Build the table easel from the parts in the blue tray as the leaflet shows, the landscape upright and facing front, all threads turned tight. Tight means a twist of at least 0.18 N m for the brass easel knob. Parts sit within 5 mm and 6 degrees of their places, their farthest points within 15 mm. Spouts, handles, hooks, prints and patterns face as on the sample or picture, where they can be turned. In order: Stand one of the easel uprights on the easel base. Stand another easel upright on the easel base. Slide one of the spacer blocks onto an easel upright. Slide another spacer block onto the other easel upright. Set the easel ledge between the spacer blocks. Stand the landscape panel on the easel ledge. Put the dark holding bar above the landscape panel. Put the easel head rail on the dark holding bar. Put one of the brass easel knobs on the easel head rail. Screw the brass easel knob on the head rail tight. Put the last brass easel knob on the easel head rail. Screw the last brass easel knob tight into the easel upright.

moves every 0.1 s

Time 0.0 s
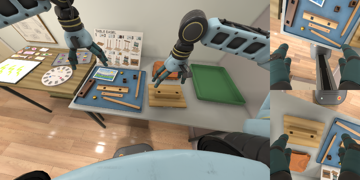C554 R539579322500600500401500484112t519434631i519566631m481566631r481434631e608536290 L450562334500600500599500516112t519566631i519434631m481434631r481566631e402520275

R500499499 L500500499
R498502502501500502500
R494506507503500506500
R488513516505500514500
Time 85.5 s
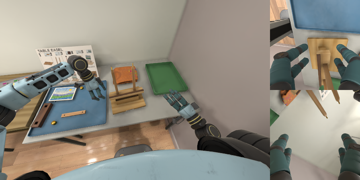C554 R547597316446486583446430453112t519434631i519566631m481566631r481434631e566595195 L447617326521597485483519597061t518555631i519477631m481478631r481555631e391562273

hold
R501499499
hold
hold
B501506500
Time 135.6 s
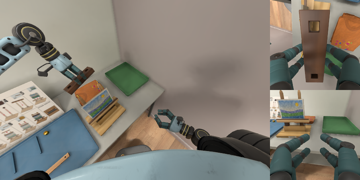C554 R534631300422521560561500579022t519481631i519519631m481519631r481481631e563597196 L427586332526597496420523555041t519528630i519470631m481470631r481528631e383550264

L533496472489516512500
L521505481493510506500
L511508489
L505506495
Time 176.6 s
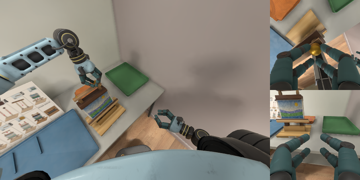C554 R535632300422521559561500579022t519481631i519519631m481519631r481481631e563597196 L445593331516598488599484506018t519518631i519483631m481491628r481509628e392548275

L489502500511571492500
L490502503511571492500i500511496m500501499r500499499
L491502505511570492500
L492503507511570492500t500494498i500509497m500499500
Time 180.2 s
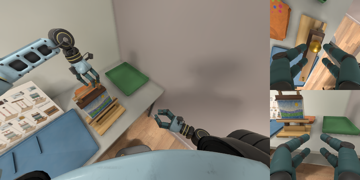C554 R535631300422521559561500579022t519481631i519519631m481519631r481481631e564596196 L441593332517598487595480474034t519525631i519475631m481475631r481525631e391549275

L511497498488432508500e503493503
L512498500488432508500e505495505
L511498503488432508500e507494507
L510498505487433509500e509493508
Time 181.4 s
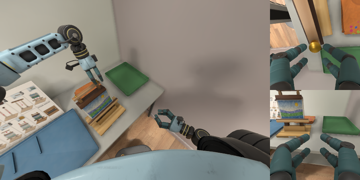C554 R534631300422521559561500579022t519481631i519519631m481519631r481481631e564596196 L446593339518598487439521576034t519525631i519475631m481475631r481525631e398543280

L492502506488432509500
L491501504488432509500
L490502501488432509500
L489502499488433509500
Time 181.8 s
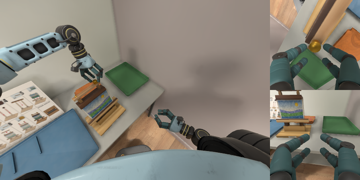C554 R534631300422521559561500579022t519481631i519519631m481519631r481481631e564596196 L443594341518598487402518503034t519525631i519475631m481475631r481525631e398541280

L490502497488433509500
L490502496489436508500
L494501496492455506500
L497500497496477503500
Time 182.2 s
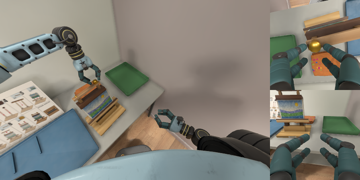C554 R535631300422521559561500579022t519481631i519519631m481519631r481481631e564596196 L440594340518598487421506439034t519525631i519475631m481475631r481525631e396540278

hold
hold
hold
Lt500494500i500505500m500505500r500495500
hold
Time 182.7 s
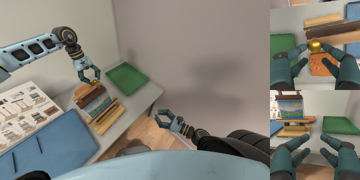C554 R535631300422521559561500579022t519481631i519519631m481519631r481481631e564596196 L440594340518598487423506437029t519522631i519477631m481477631r481523631e396540278

Lt500494500i500505500m500505500r500495500
Lt500495500i500505500m500505500r500495500
Lt500499500i500505500m500505500r500495500
Lt500488496i500517494m500515495r500484494
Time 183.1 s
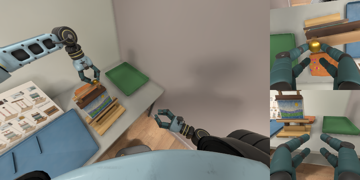C554 R535631300422521559561500579022t519481631i519519631m481519631r481481631e564596196 L440594340518598487423506437023t519519632i519480632m481483631r481517631e396540278

L501500499500504499500t499478490i500531484m500528485r500471485
L505499501504523497500t499477488i500532482m500527484r500473484
L509498503509546494500t500482492i500526487m500512493r500488493
L512497503512562492500t500486494i500522490m500507496r500493496
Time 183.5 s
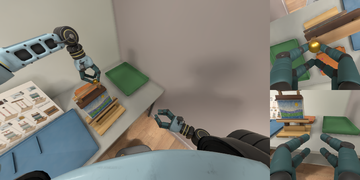C554 R535631300422521559561500579022t519481631i519519631m481519631r481481631e564596196 L442594341518598487407513467019t518516630i519481631m481494626r481505626e397540279

L513497502513569491500t500488495i500521491m500506497r500494497
L513497500513570491500m500506497r500495497e505503504
L513497497513570490500e504503504
L511497494513570490500t500487495i500522490m500507497r500493497e501502501
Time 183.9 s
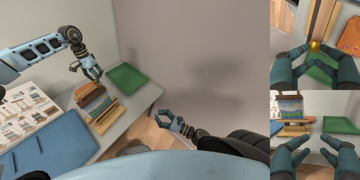C554 R535631300422521559561500579022t519481631i519519631m481519631r481481631e564596196 L446594341519597487416523550019t518517630i519481631m481494626r481506626e398542281

L510497492513570490500t500486495i500523489m500508496r500492496
L507497490514570491500i500524489m500509496r500491496
L505497488514570491500
L502497487513570491500
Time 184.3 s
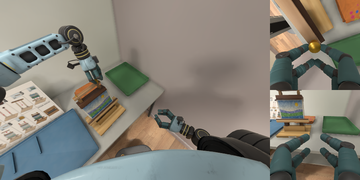C554 R534631300422521559561500579022t519481631i519519631m481519631r481481631e564596196 L448593337519597487485515598019t518517630i519481631m481494626r481505626e397544280

L499498487513570490500
L497498488513570490500i499522490m500508496r500492496
L495499488513570490500
L493500490513570491500t500487495i499521491m500507497r500493497
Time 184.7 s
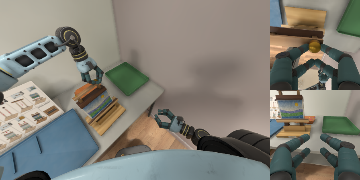C554 R535631300422521559561500579022t519481631i519519631m481519631r481481631e564596196 L447592333519597486565498576019t518517630i519481631m481494627r481505626e395546278

L491500492513570491500
L490500494513570491500e494502494
L489501496513570491500
L489501499513570490500
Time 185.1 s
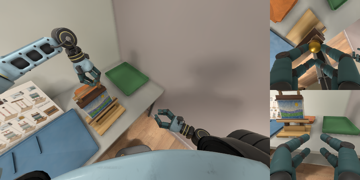C554 R534631300422521559561500579022t519481631i519519631m481519631r481481631e564596196 L443593332518597486598481500019t518517630i519481631m481494627r481505627e392547276

L489502501513571490500t500488496i499520492m500506497r500494497
L490502504514571491500i499520492r500495497
L491502506514570491500i499520492m500505497
L493502508514570491500i499520492
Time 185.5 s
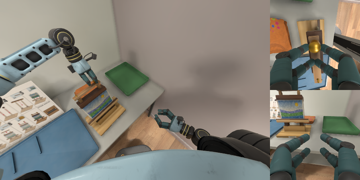C554 R535631300422521559561500579022t519481631i519519631m481519631r481481631e564596196 L440593334518597486561478424020t518517631i519481631m481493627r481506627e392550276

L495502510513570491500i498520492
L498501511513570491500i498520491m500506497e506501505
L500501510513567491500i498521491r500494497
L501500507509547494500t500487495i498521491m500507497
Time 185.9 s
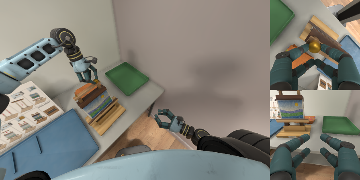C554 R535631300422521559561500579022t519481631i519519631m481519631r481481631e564596196 L439595337518597487483490402020t518517631i519481631m481493626r481506626e394551277

L501500503505524497500i498521491r500493497
Li498521491
Li498522490
Li498522490
Lt500490497i498517494m500505498r500495498
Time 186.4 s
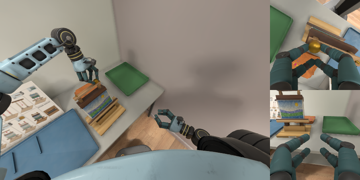C554 R535631300422521559561500579022t519481631i519519631m481519631r481481631e564596196 L439595338518598487471492405019t518517630i519481631m481493627r481505627e395551278

L500499499500498500500t500497499i499506498m500502499r500498499
L500499498499494501500t500501500i500499500m500499500r500501500
L500499496497485502500t500503500i500497500m500497500r500503500
L500499494495475504500t500505500i500495500m500495500r500505500
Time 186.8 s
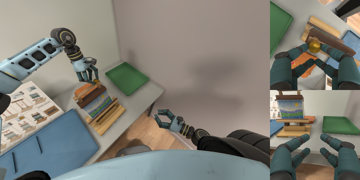C554 R534631300422521559561500579022t519481631i519519631m481519631r481481631e564596196 L439595337518598487481490402025t518520631i519478631m481491627r481508627e394551278

L501497492493459506500t500507500i500493499m500488502r500513502
L501496491490445508500t500505500i500496500m500487503r500514503
L503495490488437509500t500502500i500499500m500489503r500512503
L505495491487434509500m500493502r500508502
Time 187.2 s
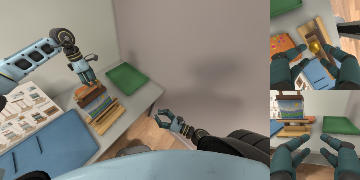C554 R535631300422521559561500579022t519481631i519519631m481519631r481481631e564596196 L439594335517598486545480413035t518525631i519474631m481478630r481521630e393551277

L507495492488433509500e499493498
L509496493488432510500m500497501e499491498
L510497494488432510500
L511497496488432510500
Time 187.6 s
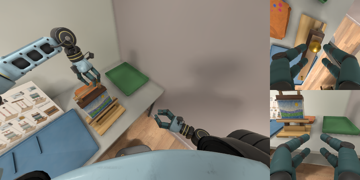C554 R534631300422521559561500579022t519481631i519519631m481519631r481481631e564596196 L442593333517597486595480477034t518525631i519475631m481475631r481524630e392548276

L511497499488432510500
L511497501488432510500
L510498503488432510500
L510499505488433510500
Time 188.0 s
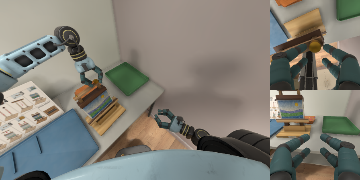C554 R534631300422521559561500579022t519481631i519519631m481519631r481481631e564596196 L446592333517597485582494557034t518525631i519475631m481475631r481524630e394547278

L508499507488433510500
L507500508489433510500
L504500509489432510500e508491506
L502501509489432510500
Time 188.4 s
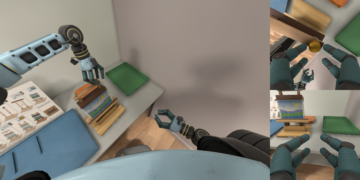C554 R534631300422521559561500579022t519481631i519519631m481519631r481481631e564596196 L448592337517597486514512598034t518525631i519475631m481475631r481524630e397545280

L499501509488432510500
L497501509488432510500
L495501509488433510500
L494502507488433510500
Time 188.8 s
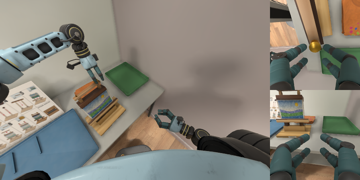C554 R534631300422521559561500579022t519481631i519519631m481519631r481481631e564596196 L447593340517597485436522574034t518525631i519475631m481475631r481524630e399543282

L492502505488433510500
L491502503489432510500
L490502501489432510500
L489502499488432510500
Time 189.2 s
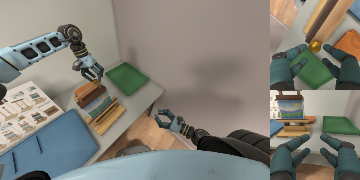C554 R534631300422521559561500579022t519481631i519519631m481519631r481481631e564596196 L444594342517597486402517500034t518525631i519475631m481475631r481524630e399541281

L489502497488433510500e496491495
L490501495489437509500e495492495
L494500496492455507500
hold
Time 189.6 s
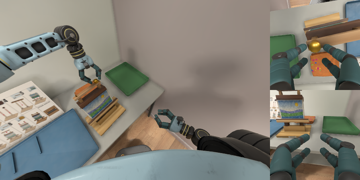C554 R535631300422521559561500579022t519481631i519519631m481519631r481481631e564596196 L441594341517597486423504437034t518525631i519475631m481475631r481524630e398539280

hold
L501500499500499500500
hold
hold
L500499498t500495500i500505500m500505500r500496500
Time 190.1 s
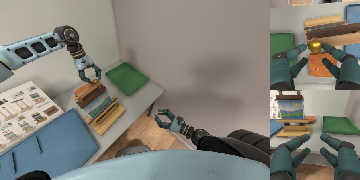C554 R535631300422521559561500579022t519481631i519519631m481519631r481481631e564596196 L441594341517597485425504434034t518525631i519475631m481475631r481524630e398539280

Lt500491500
Lt500496500i500505500m500505500
Lt500496500i500505500m500505500r500496500
Lt500502500i500500501m500505500
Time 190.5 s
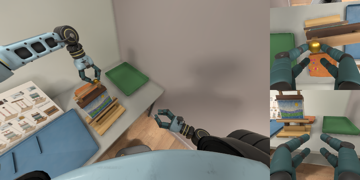C554 R535631300422521559561500579022t519481631i519519631m481519631r481481631e564596196 L440594340517597486425504434024t518519631i519479631m481481631r481520630e398539280

Li500499500r500497501
Lt500495498i500509497m500507497r500494498
Lt500482493i500527488m500523489r500477490
Lt500472487i500540476m500536477r500464478
